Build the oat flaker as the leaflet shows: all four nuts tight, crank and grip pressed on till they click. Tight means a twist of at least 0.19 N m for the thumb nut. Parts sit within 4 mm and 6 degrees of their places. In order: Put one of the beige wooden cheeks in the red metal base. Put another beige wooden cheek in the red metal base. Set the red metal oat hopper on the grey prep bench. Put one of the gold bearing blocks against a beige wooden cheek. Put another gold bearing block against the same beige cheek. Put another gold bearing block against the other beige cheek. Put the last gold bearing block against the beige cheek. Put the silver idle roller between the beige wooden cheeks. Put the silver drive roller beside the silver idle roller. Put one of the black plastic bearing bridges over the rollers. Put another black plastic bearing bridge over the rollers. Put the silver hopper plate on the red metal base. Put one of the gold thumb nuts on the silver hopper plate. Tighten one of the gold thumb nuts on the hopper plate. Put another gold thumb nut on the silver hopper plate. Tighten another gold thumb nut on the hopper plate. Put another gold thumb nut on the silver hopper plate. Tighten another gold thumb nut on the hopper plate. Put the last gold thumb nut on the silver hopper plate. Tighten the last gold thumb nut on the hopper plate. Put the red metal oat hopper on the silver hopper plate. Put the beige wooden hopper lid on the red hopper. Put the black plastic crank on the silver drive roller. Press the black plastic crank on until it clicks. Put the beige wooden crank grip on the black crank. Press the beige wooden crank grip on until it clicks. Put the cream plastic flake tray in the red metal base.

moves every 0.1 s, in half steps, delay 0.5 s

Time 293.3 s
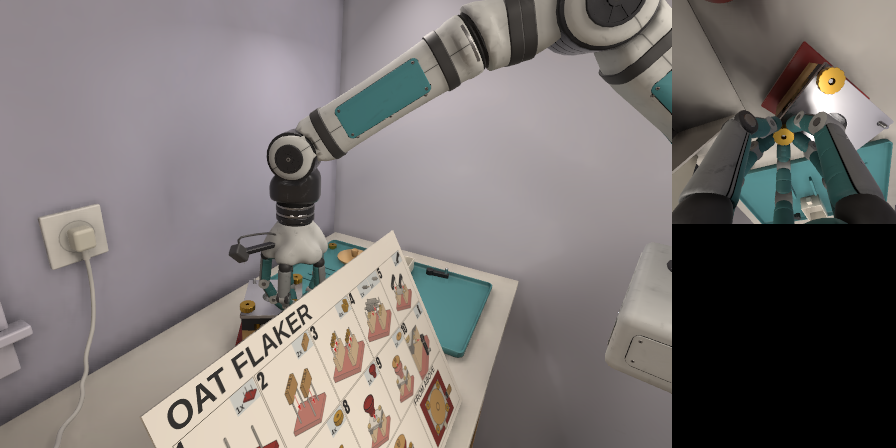C521 R487588387500600499542501591021t500481646i517494646m511515647r489514647l482494646e576476375

R502498501500542500500m500501500
Rt500499500i501500500m500501500r500501500
Ri501500500r499500500l499499500
Rt500496500i504499500m502503500r497502500l497498500
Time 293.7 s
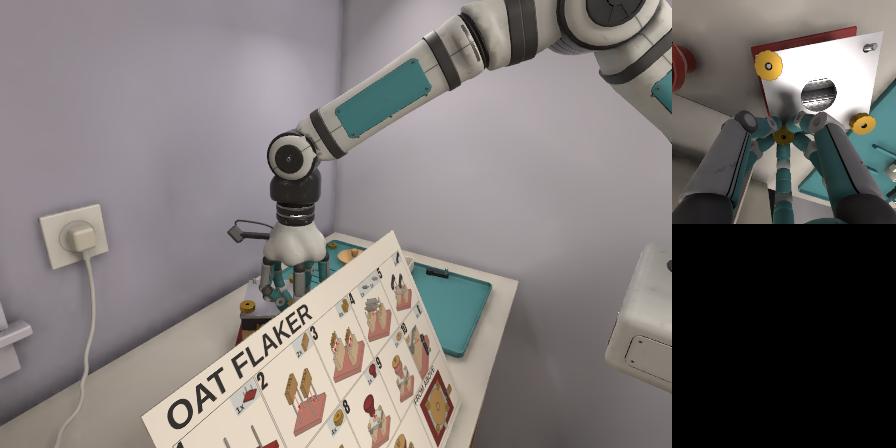C521 R488588387500600500593500536021t500481646i518494646m511515647r489515647l482493646e576476375

Rm502503499r497503499l496498499
Rt500498500i502499500l498499500
R504496499500498500500t500499500i501500500r499502500l499500500
R504496499500474500500i501500500m501501500r500501500
